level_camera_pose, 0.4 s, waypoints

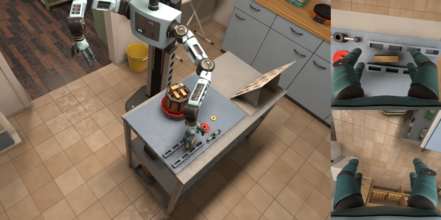R -388 944 1052, 0 100 0, 84 0 -55, 112, tips 19 -66 131, 19 66 131, -19 66 131, -19 -66 131. L 277 1184 685, 25 95 -21, -68 1 -74, 103, tips 19 59 131, 19 -59 131, -19 -59 131, -19 59 131. Base. Camera 1285, 7 80 60, 100 -9 0
R403736513500600500584500445112t500500500i500500500m500500500r500500500 L569796421525595479432501426103t500500500i500500500m500500500r500500500 B500500500

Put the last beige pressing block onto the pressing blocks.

L570804420526594476433500426102t500499500
